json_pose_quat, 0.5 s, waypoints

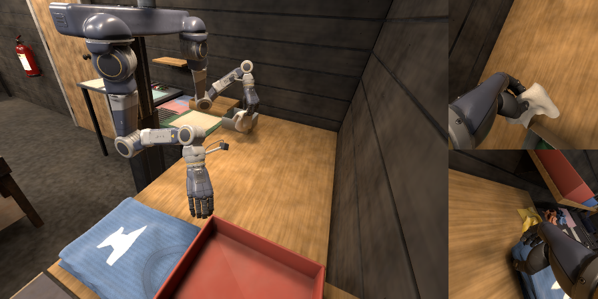R 433 -264 938, 0 0 -100, 71 -70 0, 45, tips 15 17 124, 21 77 125, 4 77 125, -12 77 122, -28 79 109. L 307 378 1008, -22 17 -96, -79 54 28, 8, tips 14 -39 123, 22 -61 125, 5 -62 126, -13 -56 122, -27 -57 109. Base. Camera 674 -651 1469, -36 75 -55, 89 46 5
{"right": {"position": [0.433, -0.264, 0.938], "rotation": [0.001, -0.923, -0.385, 0.001], "gripper": 0.045, "thumb": [0.015, 0.017, 0.124], "index": [0.021, 0.077, 0.125], "middle": [0.004, 0.077, 0.125], "ring": [-0.012, 0.077, 0.122], "little": [-0.028, 0.079, 0.109]}, "left": {"position": [0.307, 0.378, 1.008], "rotation": [0.060, 0.462, -0.876, -0.126], "gripper": 0.008, "thumb": [0.014, -0.039, 0.123], "index": [0.022, -0.061, 0.125], "middle": [0.005, -0.062, 0.126], "ring": [-0.013, -0.056, 0.122], "little": [-0.027, -0.057, 0.109]}, "base": [0.000, 0.000, 0.000]}

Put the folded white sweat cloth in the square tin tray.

{"right": {"index": [0.021, 0.076, 0.125]}, "left": {"position": [0.210, 0.550, 1.007], "rotation": [0.065, 0.656, -0.748, -0.078], "gripper": 0.000, "thumb": [0.017, -0.053, 0.118], "index": [0.021, -0.051, 0.121], "middle": [0.005, -0.056, 0.123]}}
